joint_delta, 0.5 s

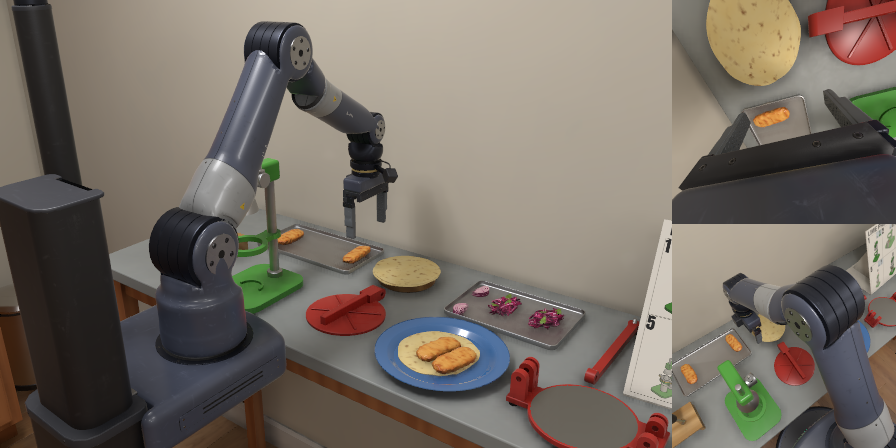R joints -5 45 75 -1 61 93, 571 44 124, -1 -1 -100, -100 -4 1, 108. Torso joints 587. Base. Camera -540 -811 690, 71 60 -37, 64 -77 -2

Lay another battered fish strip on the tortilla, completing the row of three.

R436627380501488528500 B500500500
